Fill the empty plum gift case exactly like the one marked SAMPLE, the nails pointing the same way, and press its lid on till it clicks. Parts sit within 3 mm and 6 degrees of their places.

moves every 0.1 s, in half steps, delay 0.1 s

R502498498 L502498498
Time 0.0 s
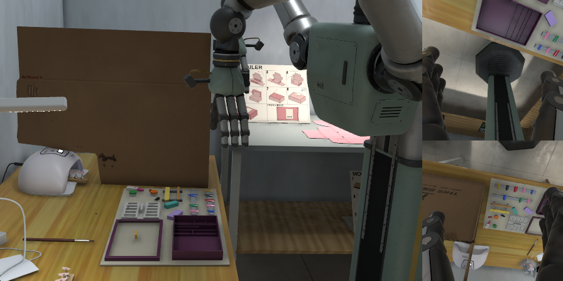C516 R518559612500600499530500405126t500425645i523574647m500574647r477574647e550471681 L511571514500600500470500595126t500576645i523426647m500426647r477426647e566482466

Li500498499r500498499
Li500490495r500490495
Li500486493r500486493
Li500480489r500480489
Li500485491r500485491
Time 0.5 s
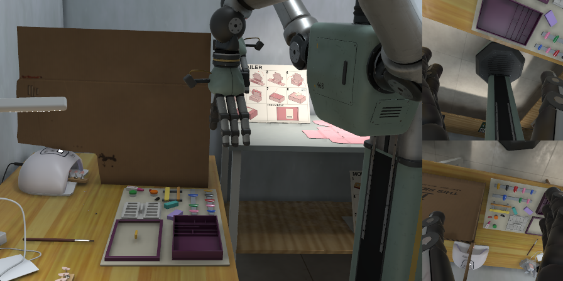C516 R517559612500600499530500405126t500425645i523574647m500574647r477574647e550471681 L511571514500600500470500595126t500576645i523413640m500426647r477413640e566482466

Li500487491r500487491
Li500491492r500491492
hold
Lr500496497
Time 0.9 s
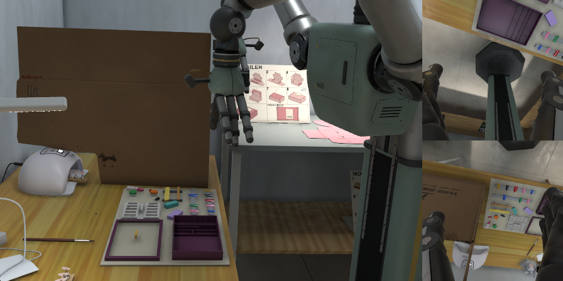C516 R517559612500600500530500405126t500425645i523574647m500574647r477574647e550471681 L511571514500600500470500595126t500576645i523400631m500426647r477400631e566482466

R512480503 Lt500496500m500504500
R525452506 Lt500493500m500508500
R535430510 L504498501t500490500i500499500m500510500
R541420511 Lt500489500m500510500
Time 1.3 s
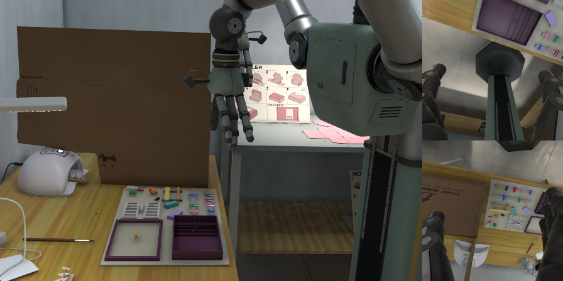C516 R521550613500600499531499405126t500425645i523574647m500574647r477574647e557470683 L511571514500600500470500595118t500569645i523397628m500434647r477397629e566482466

R539424509 Lt500491500m500510500
R533434508 Lt500492500m500511500
R521456505 Lt500494500m500511500
R510482500 Lt500494500m500511500
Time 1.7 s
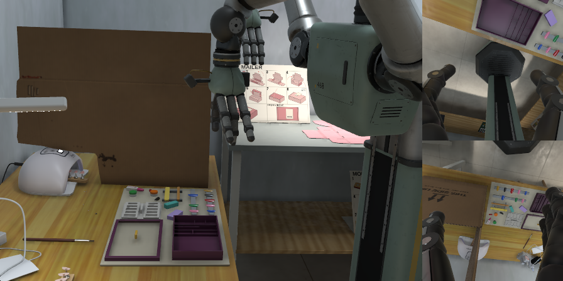C516 R528537615499600499531499405126t500425645i523574647m500574647r477574647e567468684 L511570514500600500470500595095t500559646i523397629m500446647r477397629e566482466

Lt500494499m500511498
Lt500493499m500511493
Lt500492499m500511489
Lt500491499m500511486
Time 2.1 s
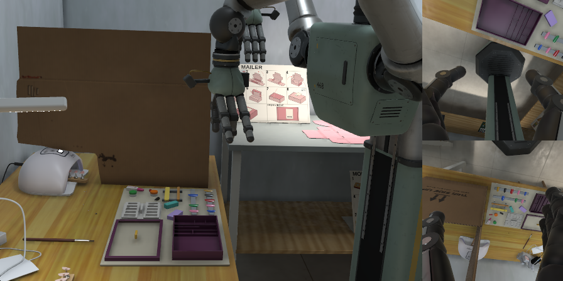C516 R528536615500600500531500405126t500425645i523574647m500574647r477574647e567468684 L511571514500600500470500595073t500552645i523397629m500461641r477397629e566482466

Lt500491497m500510490
R506498499 L506498499t500491493m500510494
Lt500491490m500510498
Lt500490488m500510500
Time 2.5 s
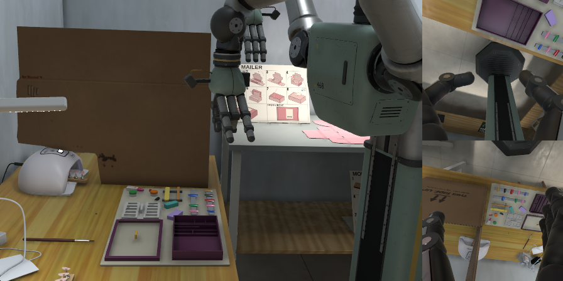C516 R529536615500600500531500405126t500425645i523574647m500574647r477574647e567468684 L511570514500600500470500595050t500541640i523397629m500473631r477397629e566482466

R502498500 Lt500490490m500511500
Lt500490493m500505500
Lt500492497m500505500
Lt500493499
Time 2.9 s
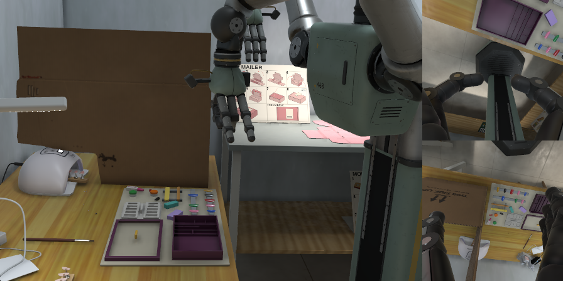C516 R529536615500600500531500405126t500425645i523574647m500574647r477574647e567468684 L511570514500600500470500595030t500529628i523397629m500482631r477397629e566482466

Lt500494501m500502500
Lt500494501 B500499499
Lt500495500 B501495491
L502498500t500495500 B502486475
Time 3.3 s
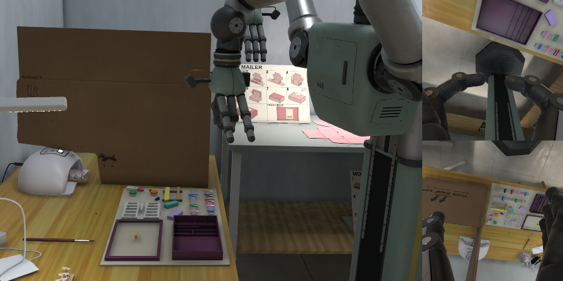C516 R529536616500600500530500404126t500425645i523574647m500574647r477574647e568468685 L510571516499600500471499596021t500523629i523397629m500484631r477397629e565482467

Lt500495500 B504476458
Lt500499499m500503499 B504468446
Lt500496497i500503502m500509495r500503502 B505463438
Lt500498500i500501500m500500499r500501500 B505462435
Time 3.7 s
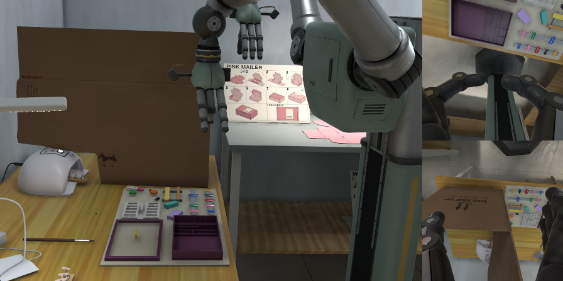C516 R530536641500600500514500401126t500425645i523574647m500574647r477574647e580468703 L496571545500600500486499599015t500519629i523398630m500486630r477398630e543482488

Lt500498500i500500499m500498501r500499499 B504465440
Li500498498 B503471449
Li500499499 B503479462
B502488478
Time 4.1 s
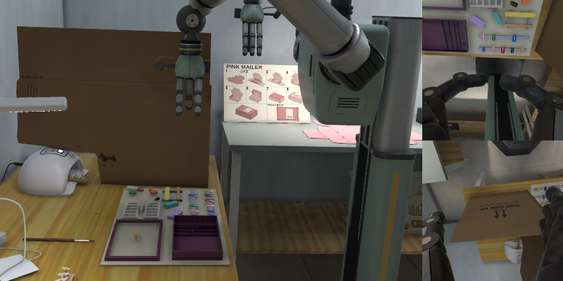C516 R536536666500600499499499400126t500425645i523574647m500574647r477574647e595468719 L488570576500600500501500600015t500518629i523398629m500485630r477397629e525482512

Lm500499500
hold
hold
hold
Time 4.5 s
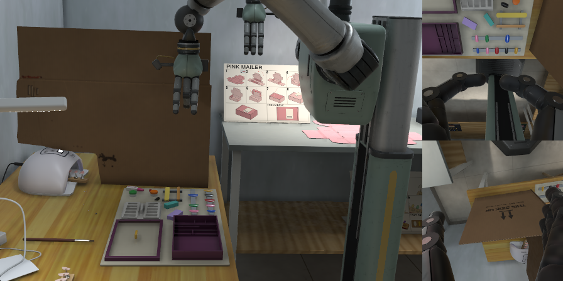C516 R537536666500600500498500400126t500425645i523574647m500574647r477574647e596468720 L487570577500600501502499600016t500518629i523398629m500484631r477397629e524482513

hold
hold
hold
hold
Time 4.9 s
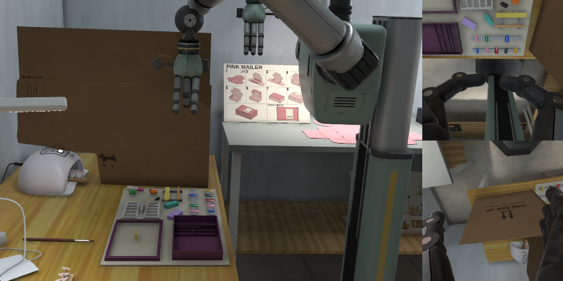C516 R537536667500600499498499400126t500425645i523574647m500574647r477574647e596468720 L487570578500600500503500600016t500518629i523398629m500484631r477397629e524482514

hold
L504514501e498498508
L505532507e491506510
L508554512500498500500e478520514
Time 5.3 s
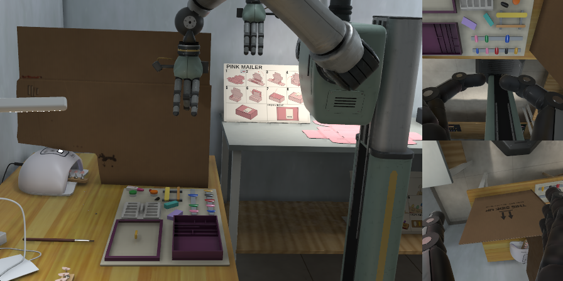C516 R537536667500600500498500400126t500425645i523574647m500574647r477574647e596468720 L488574578500600500502500600016t500518629i523398629m500484631r477397629e523482515

L507570514
L507582516498496502500i500500501
L509590516
L511590517500498502500i500499500
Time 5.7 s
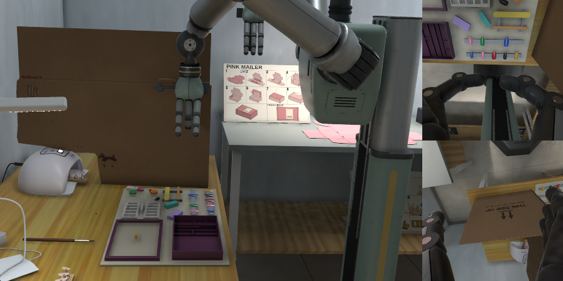C516 R537536667500600500498500400126t500425645i523574647m500574647r477574647e596468720 L489591582500600499500501600016t500518629i523397629m500484631r477397629e516491519

L510590519500496502500
L510590519
L510590519500496500500e470552534
L509588516
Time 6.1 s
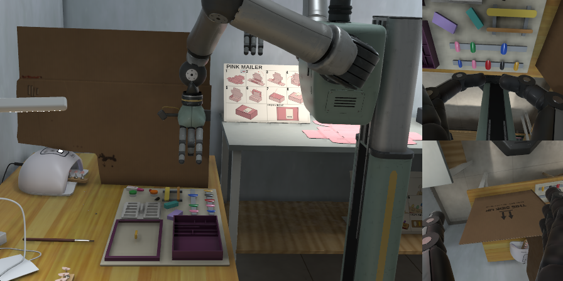C516 R537536667500600500498500400126t500425645i523574647m500574647r477574647e596468720 L491612586500600498497502600016t500518629i523398630m500484631r477397629e508502526

L509588516500498502500
L509584516500496502500
L507578514
L508558512500498502500
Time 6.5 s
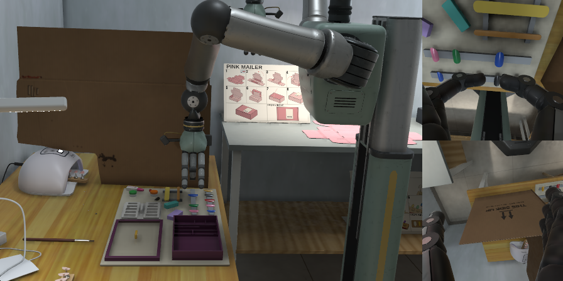C516 R537536667500600500498500400126t500425645i523574647m500574647r477574647e596468720 L492630590500600497495503600016t500518629i523398630m500484631r477397629e503515533

L506538508
L503520503
hold
hold
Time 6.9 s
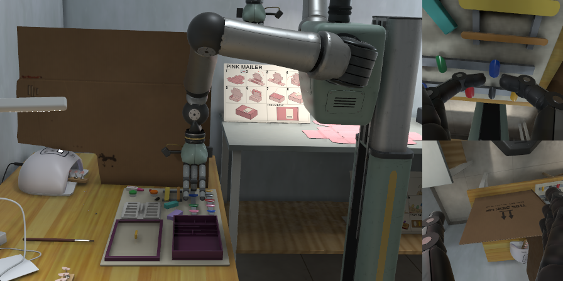C516 R537536667500600500498500400126t500425645i523574647m500574647r477574647e596468720 L492636591499600497494503600016t500518629i523398630m500484631r477397629e502519535

hold
L502508498
L502518500500502498500
L502522500
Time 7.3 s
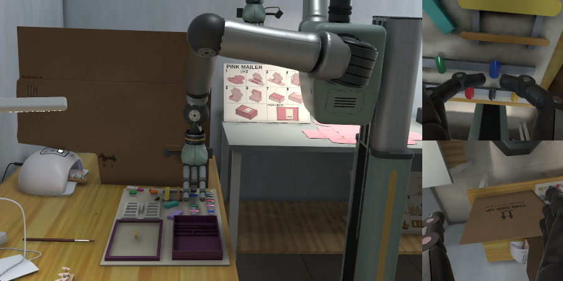C516 R537536667500600500498500400126t500425645i523574647m500574647r477574647e596468720 L492638592500600497495503600016t500518629i523398630m500484631r477397629e501520535

L500520498
L502516498
L502510498
hold
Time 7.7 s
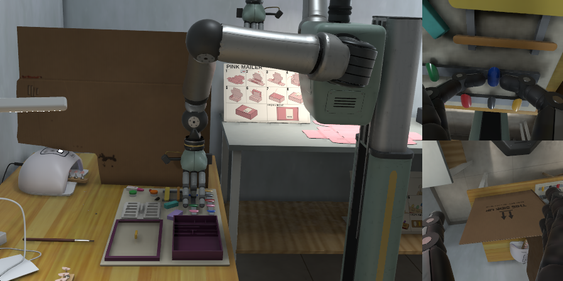C516 R537536667500600500498500400126t500425645i523574647m500574647r477574647e596468720 L492641592500600497495503600015t500517628i523398630m500484631r477397629e501523536

hold
Lt500499501i500499499m500502500
Lt500496501m500505500
hold
Lt500496501i500499499m500505500
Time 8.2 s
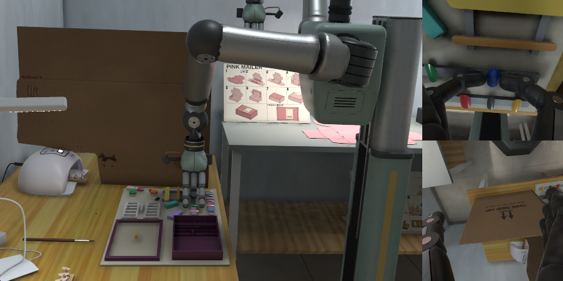C516 R537536667500600500498500400126t500425645i523574647m500574647r477574647e596468720 L492641592500600497495503600011t500516628i523398630m500487631r477397629e501523536

Lt500497501m500505500
Lt500501500i500499499m500503499r500502501
Lt500500499i500502501m500503498r500505504
Li500503502r500506505
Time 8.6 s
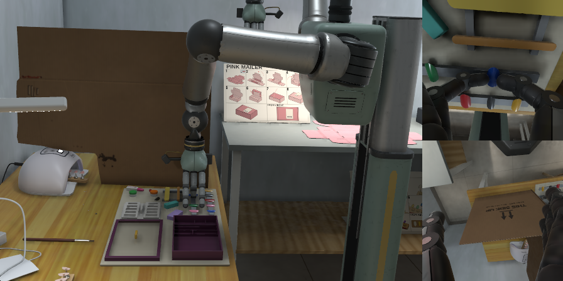C516 R537536667500600500498500400126t500425645i523574647m500574647r477574647e596468720 L492641592500600497495503600008t500514629i523399631m500488631r477398630e501523536

Li500503502
Lr500505504
Lt500499500i500498499m500503499r500506504
hold
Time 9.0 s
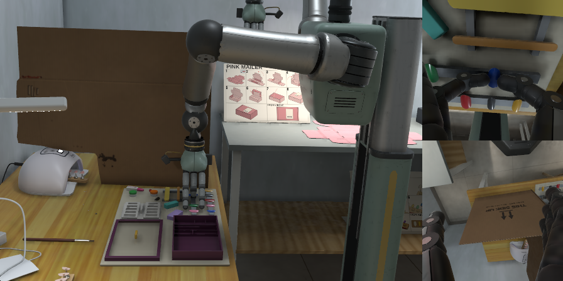C516 R537536667500600500498500400126t500425645i523574647m500574647r477574647e596468720 L492641592500600497495503600008t500515628i523407637m500489630r477404635e501523536

L502494498
L502486498
L500478498t500498500i500501500r500501501
L501476496
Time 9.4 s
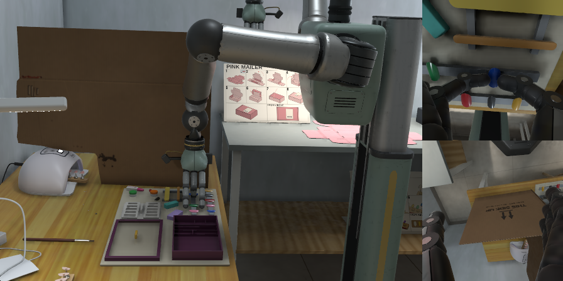C516 R537536667500600500498500400126t500425645i523574647m500574647r477574647e596468720 L492640592500600497495503600007t500515629i523404635m500490631r477408637e501521536

L493480486t500498499i500502501
L482484471t500498499i500504503e505482485
L468490452498498500500
L459494437
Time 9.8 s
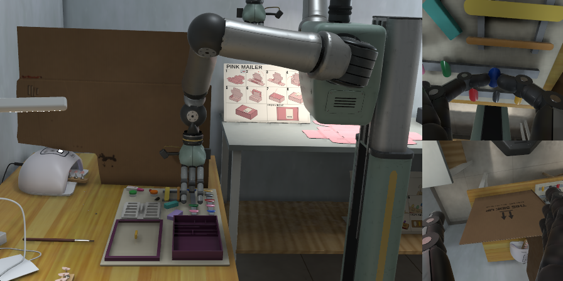C516 R537536667500600500498500400126t500425645i523574647m500574647r477574647e596468720 L490636588500600497495503600007t500515629i523407637m500489631r477409638e502517532

L449496427498500502500e508506448
L448496423496500501500e509516445
L448498421e509516453
L448502423e511520453
